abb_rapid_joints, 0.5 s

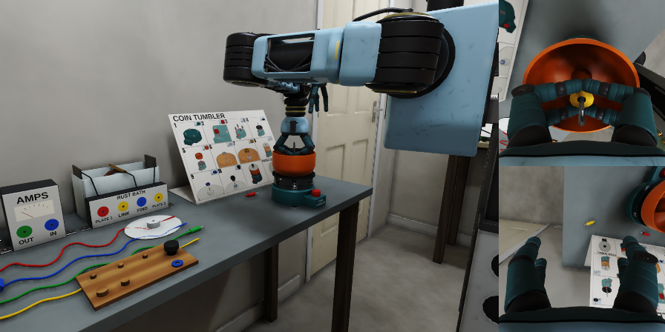R joints 109 63 -92 102 -78 103 131, 459 -297 273, 0 0 -100, 0 100 0, 112, tips 19 -66 131, 19 66 131, -19 66 131, -19 -66 131. L joints 93 7 -98 92 -87 82 -74, 404 -60 129, 0 0 -100, -93 -37 0, 0, tips 19 6 106, 19 -6 106, -19 -7 107, -19 6 107. Torso joints 687. Base. Camera -31 717 321, 60 -77 -23, -79 -62 -1
T_ROB_R: MoveAbsJ [108.6,62.6,-91.7,102.0,-78.4,102.6,130.6], vmax, fine, tool0;
T_ROB_R: g_MoveTo 111.7;
T_ROB_R: Set_thumb [18.6,-65.9,131.1];
T_ROB_R: Set_index [18.6,65.7,131.2];
T_ROB_R: Set_middle [-18.6,65.7,131.2];
T_ROB_R: Set_ring [-18.6,-65.7,131.2];
T_ROB_L: MoveAbsJ [93.4,6.7,-97.7,91.9,-87.0,82.3,-73.7], vmax, fine, tool0;
T_ROB_L: g_MoveTo 0.0;
T_ROB_L: Set_thumb [18.7,5.9,106.2];
T_ROB_L: Set_index [18.6,-5.6,106.0];
T_ROB_L: Set_middle [-18.6,-6.9,106.7];
T_ROB_L: Set_ring [-18.6,6.4,106.7];
Set_torso [687.1];
Set_base [0.0,0.0,0.0];

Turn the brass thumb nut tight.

T_ROB_L: MoveAbsJ [92.8,6.9,-97.4,91.8,-87.4,82.6,-97.5], vmax, fine, tool0;
T_ROB_L: g_MoveTo 0.5;
T_ROB_L: Set_thumb [18.7,0.4,104.0];
T_ROB_L: Set_index [18.6,2.3,101.1];
T_ROB_L: Set_middle [-18.6,2.6,100.5];
T_ROB_L: Set_ring [-18.6,-2.6,100.7];
Set_base [0.1,0.1,0.0];
